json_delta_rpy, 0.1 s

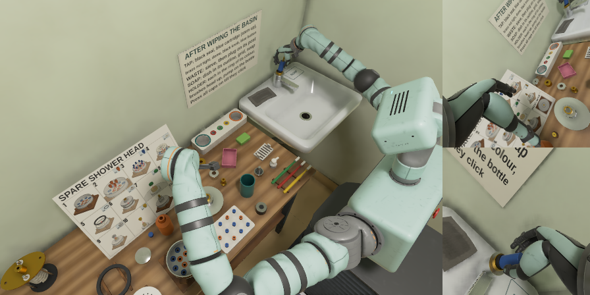R 732 -354 194, 3 3 -100, 100 -1 3, 30, tips 10 17 104, 20 61 105, 4 59 105. L 520 382 315, 0 0 -100, -94 34 0, 81, tips 13 10 103, 18 -89 104, 3 -90 105. Base. Camera 135 566 968, 45 -39 -80, -69 -72 -4

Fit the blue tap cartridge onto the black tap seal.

{"right": {"position": {"x": 0.1, "y": 0.4, "z": 5.6}, "grip": 0.39, "index": {"index_x": 0.1, "index_y": -1.0, "index_z": 0.3}, "middle": {"middle_x": 1.2, "middle_y": 0.2, "middle_z": -0.5}}}
